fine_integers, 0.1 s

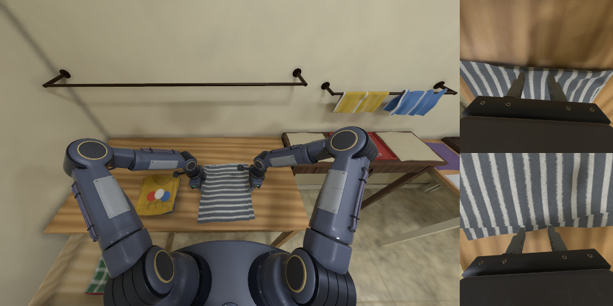R 465 -108 855, 0 17 -98, 100 0 0, 44. L 459 147 858, 0 -18 -98, 100 -1 0, 43. Base. Head 0 49. Camera 52 0 1598, 66 0 -75, 0 -100 0
46489,-10755,85496,-21273,-21332,-1890,4418,45923,14676,85798,21359,21234,-1913,4341,0,0,0,2,8512

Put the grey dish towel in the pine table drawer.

46620,-10875,85542,-21277,-21331,-1887,4418,45931,14671,85801,21362,21232,-1913,4341,24,-7,-1,-19,8506
